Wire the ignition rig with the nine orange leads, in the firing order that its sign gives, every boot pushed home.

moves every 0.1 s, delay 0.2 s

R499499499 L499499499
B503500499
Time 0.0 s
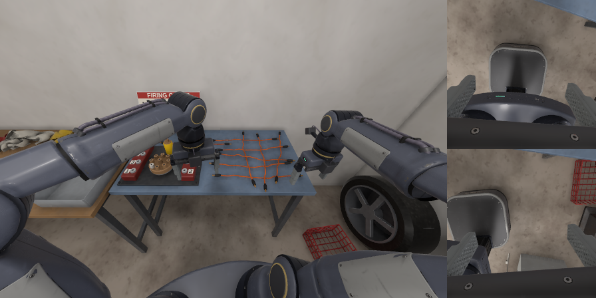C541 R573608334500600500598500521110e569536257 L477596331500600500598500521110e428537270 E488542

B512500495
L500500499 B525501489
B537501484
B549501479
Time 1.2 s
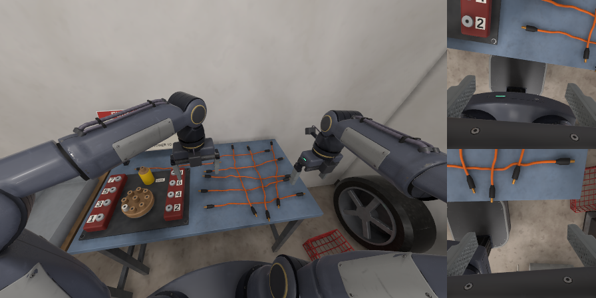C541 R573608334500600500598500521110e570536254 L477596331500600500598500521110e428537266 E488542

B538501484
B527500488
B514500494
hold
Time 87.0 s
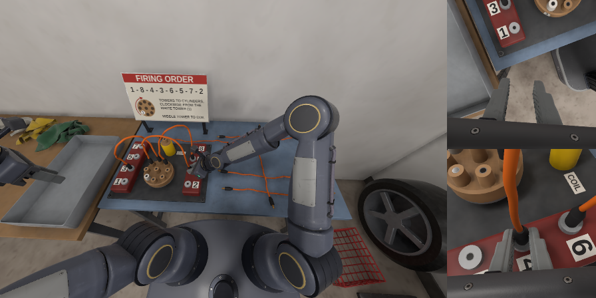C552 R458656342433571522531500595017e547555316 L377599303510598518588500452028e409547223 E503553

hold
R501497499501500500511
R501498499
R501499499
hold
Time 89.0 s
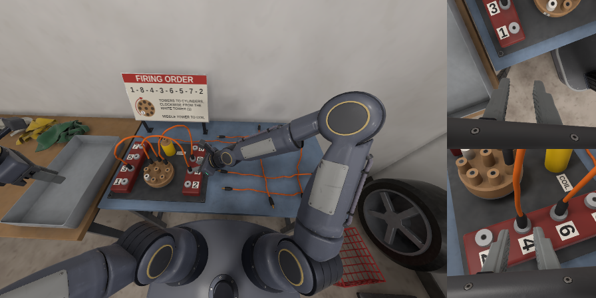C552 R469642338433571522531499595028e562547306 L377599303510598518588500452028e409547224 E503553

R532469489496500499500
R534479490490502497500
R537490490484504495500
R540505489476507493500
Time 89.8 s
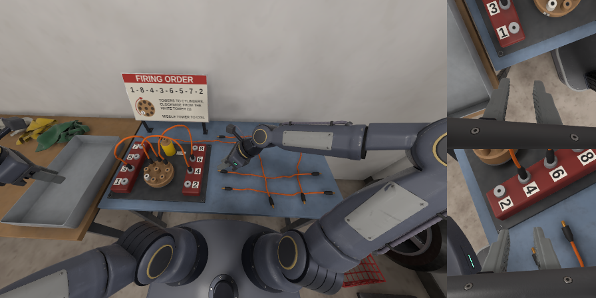C552 R497629330443582503541526587028e584542285 L377599303510598518588500452028e408547224 E503553

R548525488469514478500
R549525488470514475500
R549524488472514473500
R549524488475513470500
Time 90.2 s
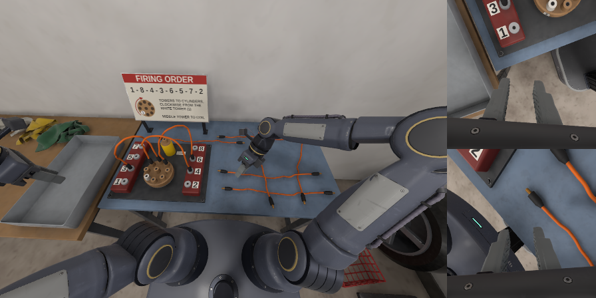C552 R517638325463588472566547559028e583544292 L377599303510598518588500452028e408547224 E503553

R549523489477513469500
R546523490480511470500
R541525491483509472500
R533526492488507476500
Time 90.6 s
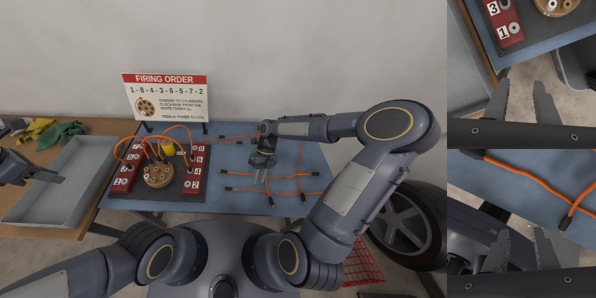C552 R537648320489582444591531528028e578550303 L377599303509598518588500452028e408547224 E503553

R522523495492504483500
R512519497496502491500
R505514498499501496500
R502507498
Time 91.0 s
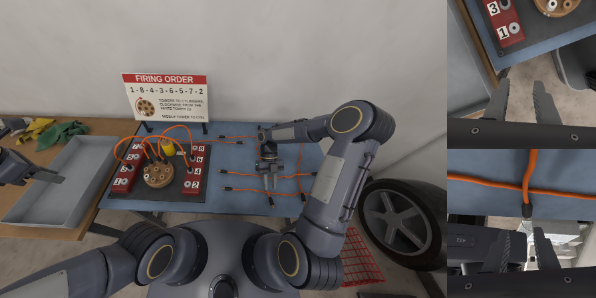C552 R550658317508570429599503514028e573558314 L377599303509598518588500452028e408547223 E503553

hold
hold
hold
hold
R500500499
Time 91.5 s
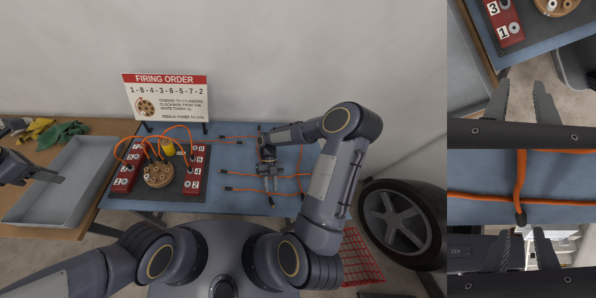C552 R552662317510569429599500514028e572561317 L377599303510598518588500452028e408547224 E503553

hold
R500500499
R500500499
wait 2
R502505492499500500500
R503511484498500500500
R504517478498500500500
R504519478498501500500
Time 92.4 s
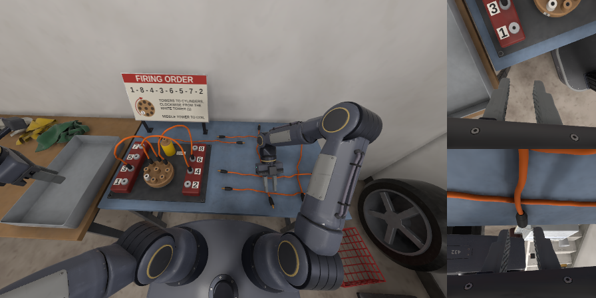C552 R552663316510569428599500514028e572561317 L377599303510598518588500452028e408547224 E503553

R503517483
R502512490
R501505495
hold
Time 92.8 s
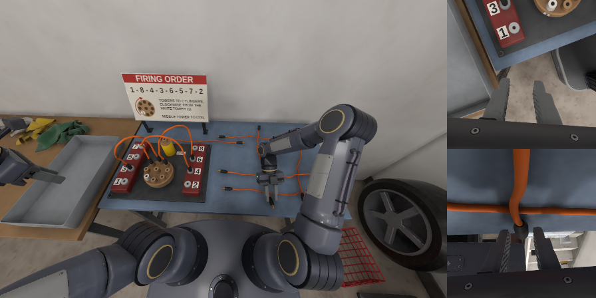C552 R553670308509567426599500513028e573564319 L377599303510598518588500452028e408547224 E503553

hold
hold
R500500500500500500472
hold
hold
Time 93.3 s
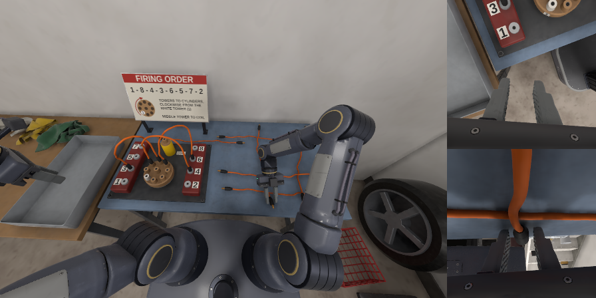C552 R553671307509567426599500513028e573565319 L377599303510598518588500452028e408547224 E503553

hold
hold
hold
hold
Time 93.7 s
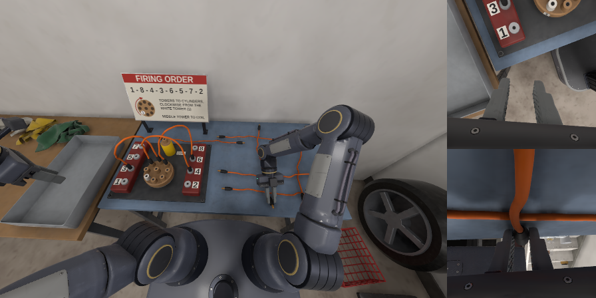C552 R553671307509567426599500513017e573565320 L377599303510598518588500452028e408547224 E503553

hold
R500495499501500500500
R500489500502500500500
R498482503507499501500
R495477507513499502500
R492472512520499503500
R489471516525499504500
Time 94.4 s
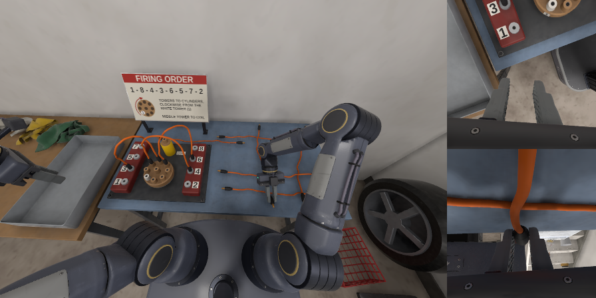C552 R552668308509570429599500513017e573561316 L377599303510598518588500452028e408547223 E503553

R487471519530498505500
R486471521532498505500
R486470522533499505500
R486469522533499506500
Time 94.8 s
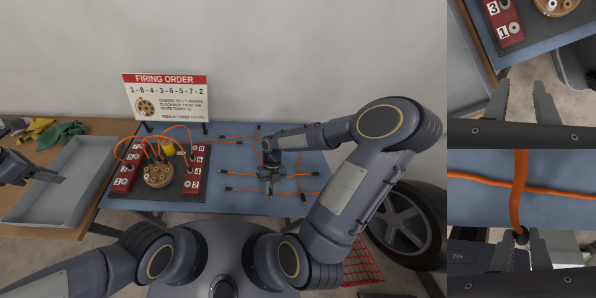C552 R548656314506590456599500515017e575545298 L377599303510598518588500452028e408547224 E503553

R487469522532498506500
R486467523533498506500
R485466523533498506500
R485465522533498506500
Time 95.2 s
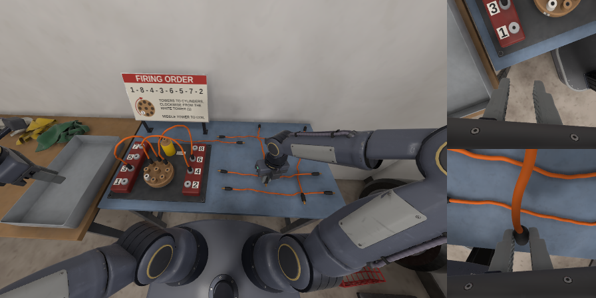C552 R542644324500600502598500517017e576534273 L377599303510598518588500452028e408547224 E503553

R484467519531498506500
R481468516529498506500
R472472507524496506500
R464479496518495505500
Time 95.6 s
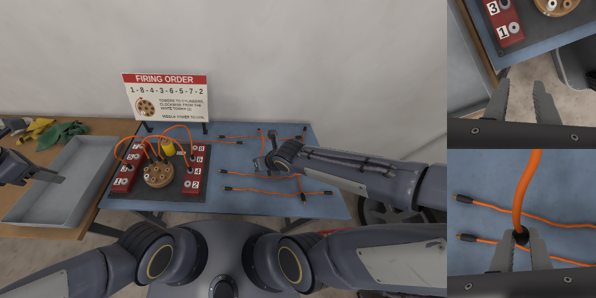C552 R536630333491588546598499520017e578533254 L377599303510598518588500452028e408547224 E503553

R454487484511493503500
R446493475506492502500
R442497470502491501500
R439499467501491500500
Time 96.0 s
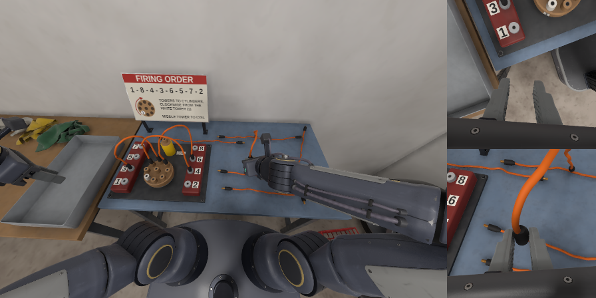C552 R521621332482572567596499527017e579533250 L377599303509598518588500452028e408547224 E503553

R438500468500491500500
R437500471500491500500
R437498480500491501500e459501545
R436497488500491501500
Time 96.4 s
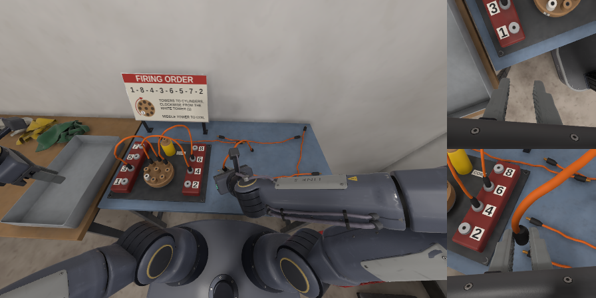C552 R496620319473571566592499539017e571531265 L377599303509598518588500452028e408547224 E503553

R433495498500490500500
R432494505500490500500
R432494510500490500500
R434494511500491501500
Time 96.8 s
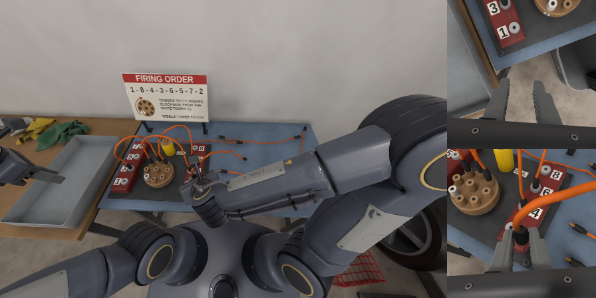C552 R469619313465571562586499550017e553533282 L377598303509598518588500452028e409547224 E503553

R434495513501491501500
R438499514501492501500
R446507518501493500500
R455515521501495500500e465525520
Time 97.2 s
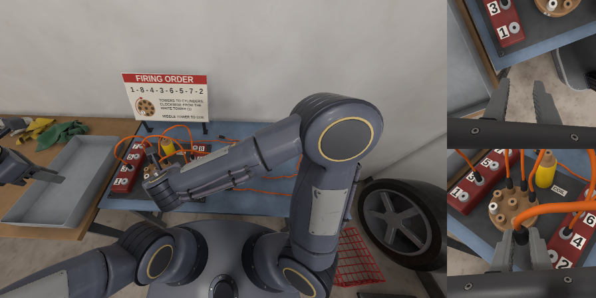C552 R441617318458571556579499561017e534539293 L377599303509598518588500452028e409547224 E503553

R464524525
R472530527500499501500
R477533527
R480532527
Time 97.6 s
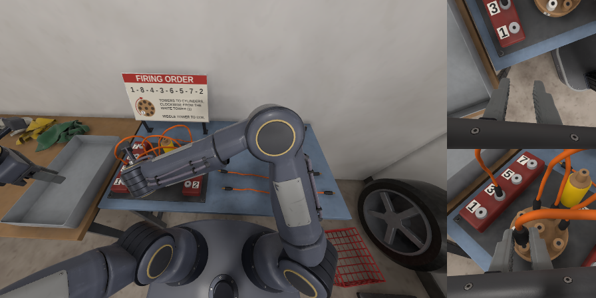C552 R421624326454571553575499566017e519549301 L377599303509598518588500452028e409547224 E503553

R483528523
R487522518
R492513512
R496507507
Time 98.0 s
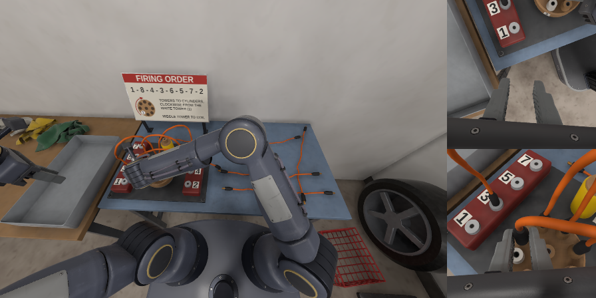C552 R411637336454571553575499567017e509560306 L377599303509598518588500452028e409547223 E503553

R500502503
hold
hold
R501499500
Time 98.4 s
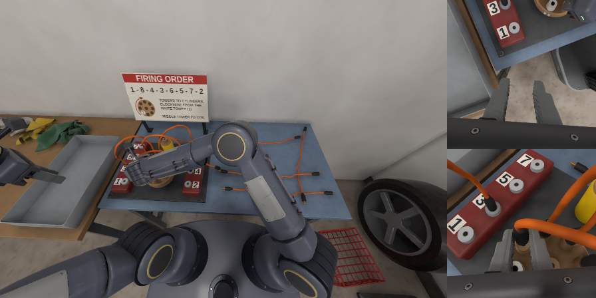C552 R409641340453571553575499567017e506564307 L377599303510598518588500452028e409547223 E503553

hold
R501502499501499500500
R501504498
R501506498
R501507499
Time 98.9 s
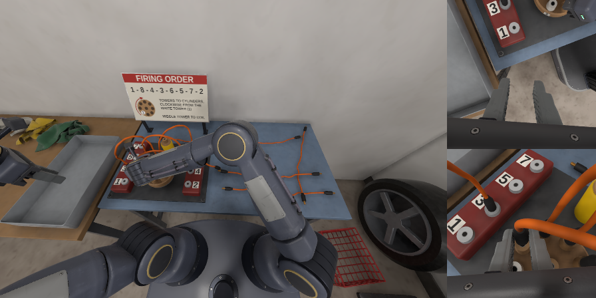C552 R409642340453570553574499567017e506564307 L377599303510598518588500452028e409547224 E503553

R501509500
R501510500
R501508499
hold
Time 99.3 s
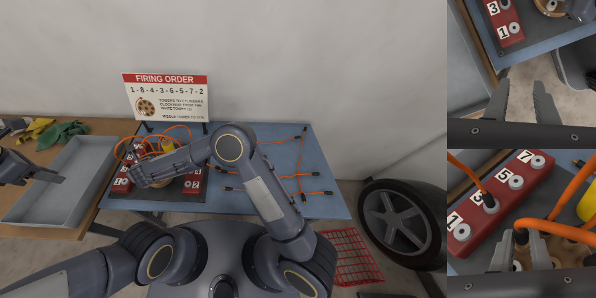C552 R409645340453570553574499567017e505565308 L377599303510598518588500452028e409547224 E503553

hold
R501503499499500499500
hold
hold
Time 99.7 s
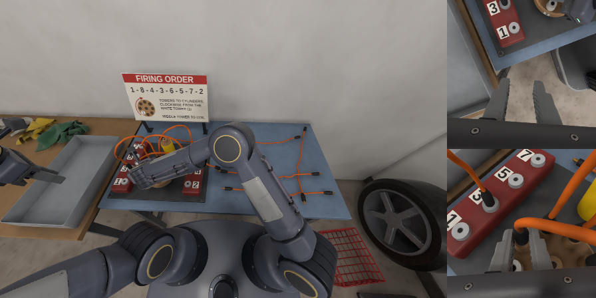C552 R408646340453570554574499567017e504565308 L377599303510598518588500452028e409547224 E503553

R501507500499500499500
R501512500
R501515500498500499500e496510505
R501517500498500498500e496512506
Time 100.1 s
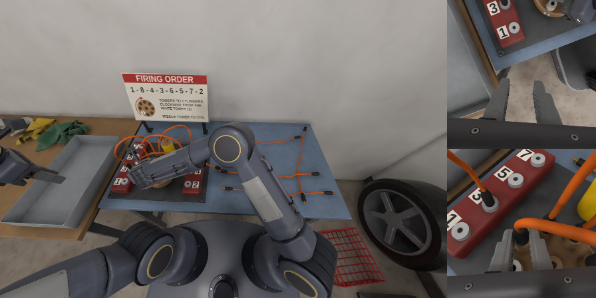C552 R408646340453570554574498567017e504566308 L377599303510598518588500452028e409547224 E503553

R501517500
R501514500
R501507499499500499500
R501502499500500500500
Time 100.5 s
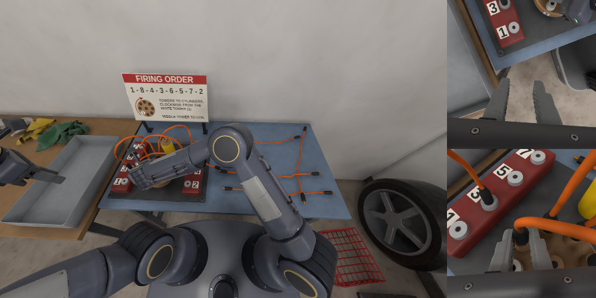C552 R408648340453570554574498567017e503567309 L377599303510598518588500452028e408547224 E503553

R501499499
R501497499501500500500
R501496499
hold
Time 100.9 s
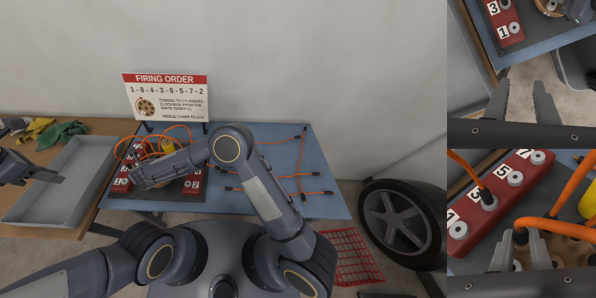C552 R408647340453570554574498567017e504567308 L377599303510598518588500452028e409547224 E503553

hold
R501497499500500501511
R501498499
R501499499
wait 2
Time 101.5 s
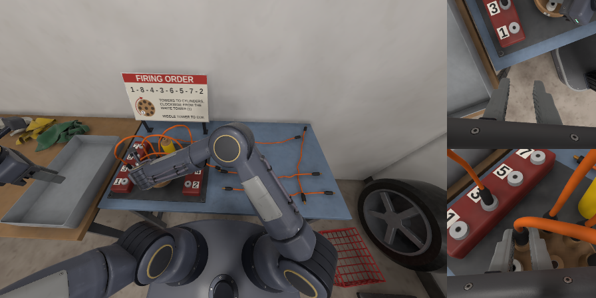C552 R409647340453570554574499567017e504566308 L377598303510598518588500452028e409547223 E503553

hold
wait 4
R502499499
hold
hold
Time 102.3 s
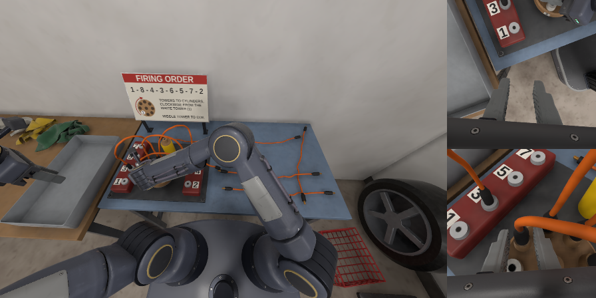C552 R409647340453570554574499567028e504566308 L377599303510598518588500452028e409547224 E503553

hold
R503496497
R506490494
R510482489
R514476485
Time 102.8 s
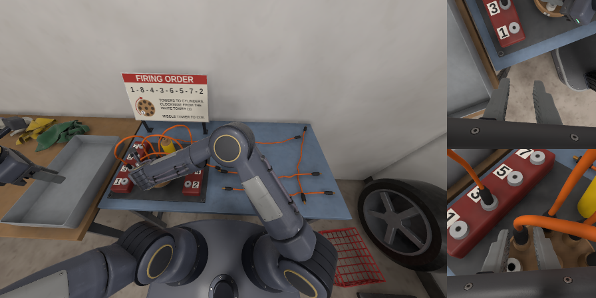C552 R409647339453570554574499567028e504566308 L377599303510598518588500452028e409547223 E503553

R517470480
R520465477
R520462477500499499500
R520460478
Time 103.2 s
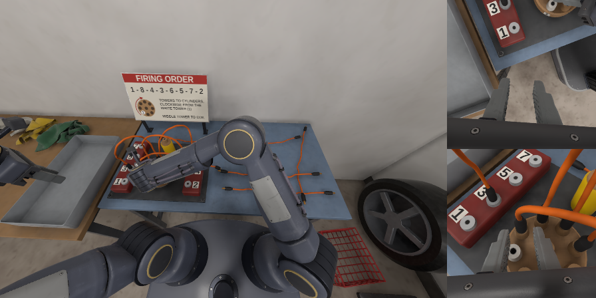C552 R414638334452569554574499567028e510558305 L377599303510598518588500452028e409547224 E503553

R517457483498497498500e529481494
R515451486497494498500e532484498
R512445493496491496500e532489503
R512442497496488495500e531494506
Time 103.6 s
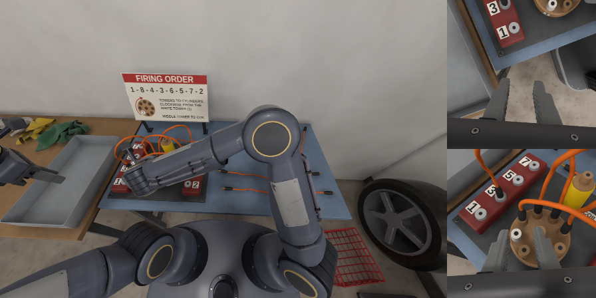C552 R422621325452571552573498569028e521548300 L377599303510598518588500452028e409547224 E503553

R518448504495486494500
R528460510495485493500
R541475517495485493500
R551487522496485493500
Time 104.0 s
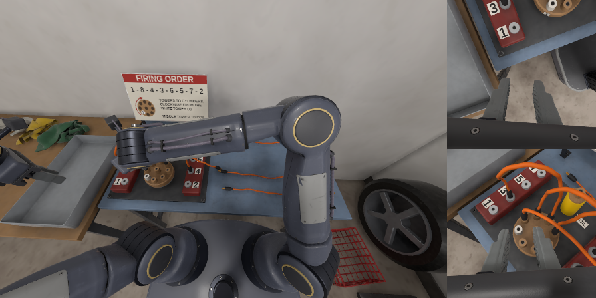C552 R427600324450576540561498579028e535545302 L377599303510598518588500452028e409547224 E503553

R558496525496485493500e549511515
R563500527496485492500e549514514
R564502528497485492500e545515510
R563502528498485492500e539515506
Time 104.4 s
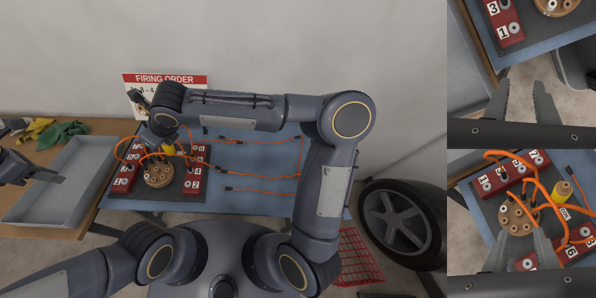C552 R446592332451584524543499590028e553547307 L377599303510598518588500452028e409547224 E503553

R563503528498485492500e535515505
R561507526498485491500e529515505
R553517522498486491500e522516507
R542529517499486491500e516517510
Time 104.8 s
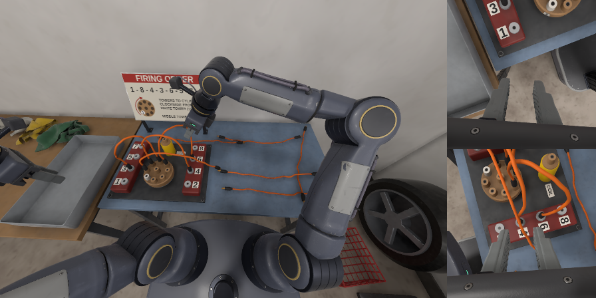C552 R472593343456589511522499597028e570553310 L377598303510598518588500452028e409547224 E503553

R528545512500485491500e509519514
R518557506500485491500e503521517
R511565502500485491500e499524519
R507566500501486491500e496524519
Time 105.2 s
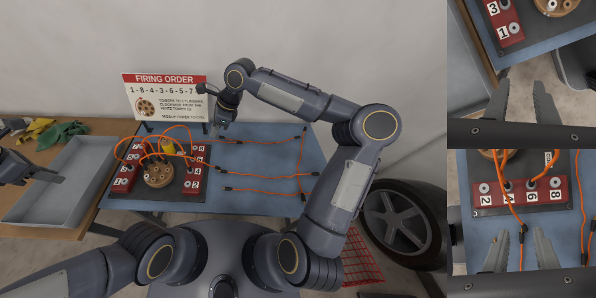C552 R489604351466594501501499600028e578560314 L377599303510598518588500452028e408547224 E503553

R505567499502486492500e493525519
R504567499502486492500e492526519
R504558499502489494500e490524517
R503547499502491495500
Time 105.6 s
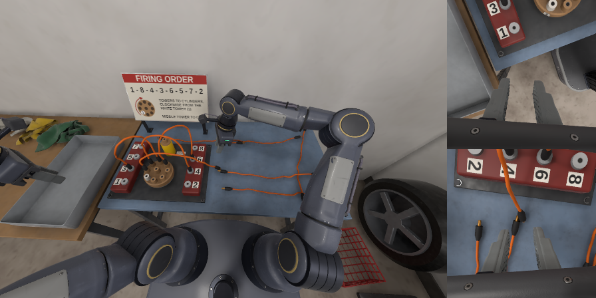C552 R492632351478597496480500598028e576570322 L377599303510598518588500452028e409547223 E503553

R502533499501494497500
R501519499
R501509499
R501503499501500500500
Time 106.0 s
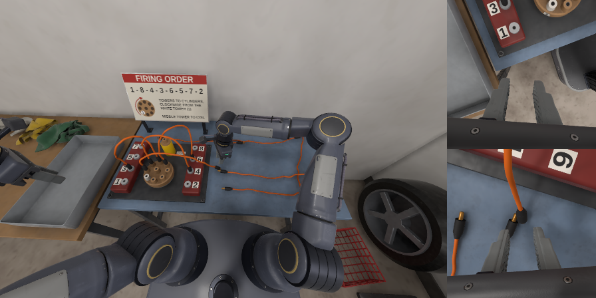C552 R493652351486599495467500594028e573578327 L377599303510598518588500452028e409547223 E503553

hold
hold
hold
hold
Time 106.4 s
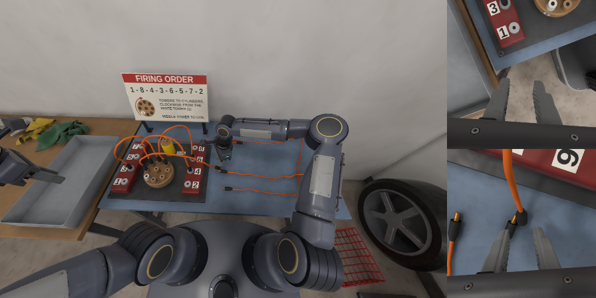C552 R493655351487599495466500594028e573579328 L377599303510598518588500452028e409547223 E503553

R500508499
R499518499500500499500
R497526499
R495528498500501499500e492515508
R496523497e494514507
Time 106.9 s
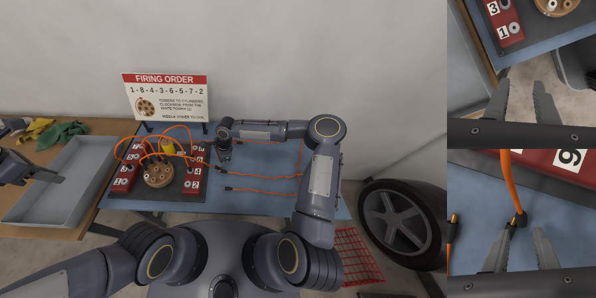C552 R493658351487599495466500594028e572581329 L377599303510598518588500452028e409547224 E503553

R497514497
R498506498
hold
hold
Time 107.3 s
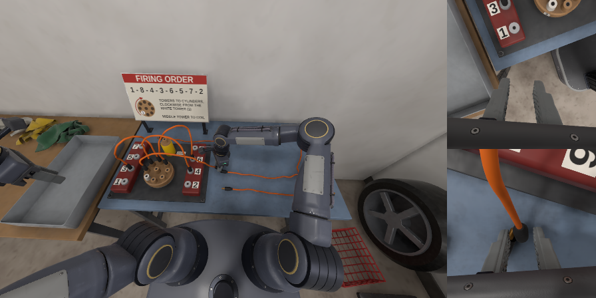C552 R491668351488599495467501595028e569586331 L377599303510598518588500452028e409547223 E503553

hold
R501499499500500500472
hold
hold
